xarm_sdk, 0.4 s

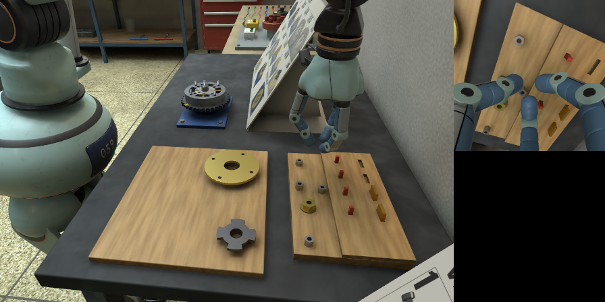R 543 -138 951, -2 2 -100, 99 -14 -2, 16, tips 0 -16 147, 14 7 146, -14 8 147. Base. Camera 443 -610 1246, -11 82 -57, 99 11 -3
arm.set_servo_cartesian([543.5, -138.1, 951.1, -179.0, -1.0, 81.7])
arm.set_gripper_position(94)
arm.move_thumb(0.0, -15.9, 147.0)
arm.move_index(13.7, 7.5, 146.3)
arm.move_middle(-14.0, 8.0, 146.5)
base.move(0.0, 0.0, 0.0)

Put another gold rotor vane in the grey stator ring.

arm.set_servo_cartesian([622.6, -196.6, 931.0, -179.3, 0.2, 61.6])
arm.set_gripper_position(95)
arm.move_thumb(0.0, -15.3, 146.9)
arm.move_index(13.8, 7.6, 146.2)
arm.move_middle(-14.1, 8.0, 146.5)
base.move(0.1, 0.0, 0.0)
